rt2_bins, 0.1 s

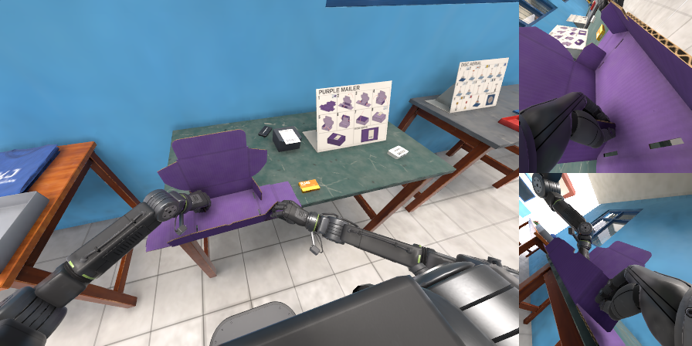R 407 -158 820, 55 54 -64, 37 53 76, 0, tips 11 39 102, 20 41 105, 3 42 106, -11 41 101, -23 44 92. L 515 88 795, 25 10 -96, -39 92 0, 0, tips 13 -33 104, 16 -44 104, 3 -42 105, -10 -42 101, -23 -43 91. Base. Camera 125 -23 1374, 65 -18 -74, -27 -96 0

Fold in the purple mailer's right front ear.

0 132 133 127 123 135 140 254 128 128 128 128 128 128 128 128 128 128 128 128 128 128 128 128 128 128 128 128 128 255 128 128 128 128 128 128 128 128 128 128 128 128 128 128 128 128 128 128
